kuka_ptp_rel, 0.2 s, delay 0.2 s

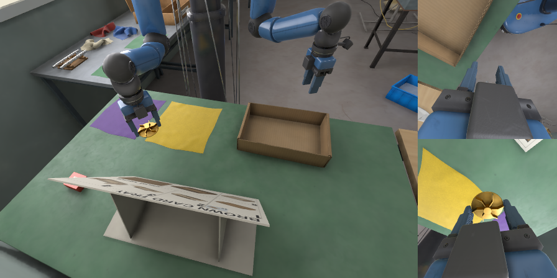R joints 11 -3 113 0 -110 -36, 407 -278 106, 1 -1 -100, 43 -90 1, 71. L joints 23 -10 125 -1 -115 -113, 333 324 127, -1 1 -100, -100 0 1, 44. Torso joints 751. Base. Camera 899 -72 578, -64 0 -76, 11 99 -9

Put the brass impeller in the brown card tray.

R: PTP_REL {A1 -7.39, A2 0.96, A3 -1.08, A4 -0.21, A5 0.08, A6 2.66}
R: GRIP(64.8)
